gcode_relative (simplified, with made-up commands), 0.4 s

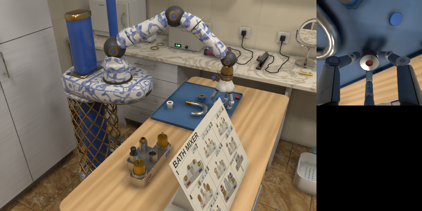R 593 177 35, -1 0 -100, 86 51 -1, 51, tips 0 -33 146, 29 17 147, -29 17 146. Base. Camera 959 -1096 810, -44 74 -52, 86 50 -2

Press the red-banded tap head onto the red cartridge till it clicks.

G91 G1 X0.0 Y0.0 Z0.0 A0.0 B0.0 C0.0 S24.3
M100 (thumb) 0.0 15.9 -7.2
M100 (index) -20.5 -12.0 -12.1
M100 (middle) 20.5 -11.8 -11.2
